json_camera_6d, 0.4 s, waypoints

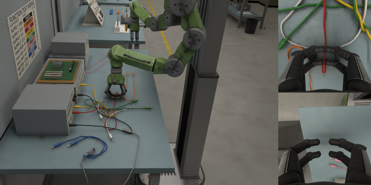R -36 -378 2073, -4 87 49, 6 49 -87, 20, tips 18 -18 131, 18 18 130, -18 18 130, -18 -18 130. L -128 34 1524, -5 93 36, -100 -6 3, 0, tips 18 8 131, 18 -5 132, -18 -9 129, -18 8 129. Base. Camera 781, 5 -87 -49
{"right": {"position": [-0.036, -0.378, 2.073], "rotation": [0.997, 0.008, 0.076, 0.063, 0.491, -0.869], "gripper": 0.020, "thumb": [0.018, -0.018, 0.131], "index": [0.018, 0.018, 0.130], "middle": [-0.018, 0.018, 0.130], "ring": [-0.018, -0.018, 0.130]}, "left": {"position": [-0.128, 0.034, 1.524], "rotation": [-0.047, 0.354, -0.934, -0.998, -0.063, 0.026], "gripper": 0.000, "thumb": [0.018, 0.008, 0.131], "index": [0.018, -0.005, 0.132], "middle": [-0.018, -0.009, 0.129], "ring": [-0.018, 0.008, 0.129]}, "base": [0.000, 0.000, 0.000]}

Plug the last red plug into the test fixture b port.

{"right": {"position": [-0.036, -0.378, 2.073], "rotation": [0.997, 0.009, 0.077, 0.063, 0.492, -0.869], "gripper": 0.020, "thumb": [0.018, -0.018, 0.131], "index": [0.018, 0.018, 0.130], "middle": [-0.018, 0.018, 0.130], "ring": [-0.018, -0.018, 0.130]}, "left": {"position": [-0.127, 0.023, 1.518], "rotation": [-0.048, 0.385, -0.922, -0.998, -0.063, 0.025], "gripper": 0.000, "thumb": [0.018, -0.014, 0.112], "index": [0.018, 0.026, 0.102], "middle": [-0.018, 0.019, 0.105], "ring": [-0.018, -0.019, 0.106]}, "base": [0.000, 0.000, 0.000]}
